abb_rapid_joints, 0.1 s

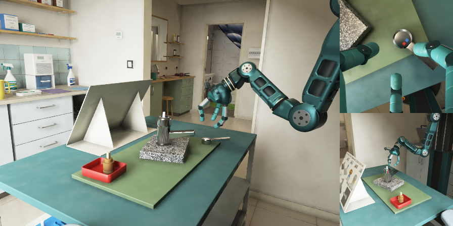R joints 28 7 119 34 -83 129, 478 -139 125, 29 -11 -95, -86 -47 -21, 55, tips 0 -36 152, 31 18 152, -31 18 152. Torso joints 756. Camera 266 819 371, 38 -90 -22, -92 -39 4
MoveAbsJ [28.4,6.7,119.0,34.1,-83.0,128.9], vmax, fine, tool0;
g_MoveTo 55.2;
Set_thumb [0.0,-36.0,152.3];
Set_index [31.1,18.0,152.3];
Set_middle [-31.0,17.9,152.5];
Set_torso [756.3];

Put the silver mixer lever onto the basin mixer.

MoveAbsJ [30.3,5.0,114.2,35.1,-78.4,124.9], vmax, fine, tool0;
g_MoveTo 55.9;
Set_thumb [0.0,-36.3,152.4];
Set_index [31.2,18.6,152.4];
Set_middle [-31.8,18.2,152.5];
